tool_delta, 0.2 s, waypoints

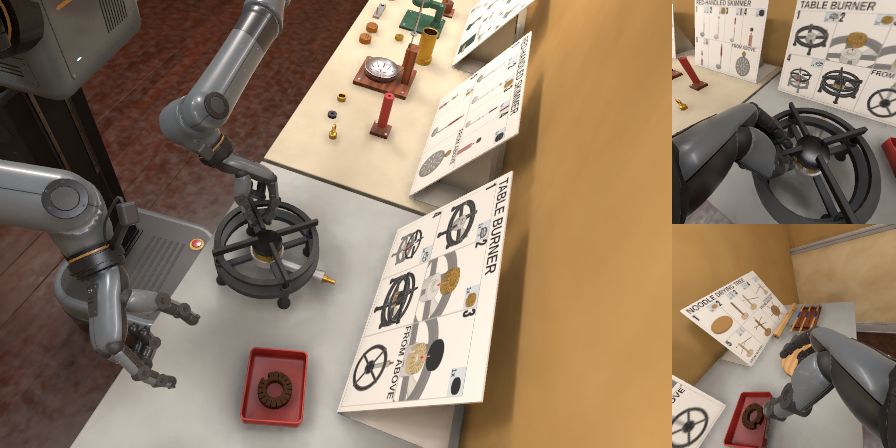R -144 593 228, 75 66 -10, -22 11 -97, 47, tips 17 3 124, 27 89 125, 6 44 75, -13 40 67. L -64 688 530, 15 83 -54, -90 -11 -43, 8, tips 17 -33 124, 25 -59 125, 6 -57 125, -14 -43 55. Camera 1571, 10 79 61, 99 -12 0

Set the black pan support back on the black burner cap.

R500500500500500500501t500500500i500500500m500500500r500500499 L512498475501504500526t500515499i502485500m500484500r501503506
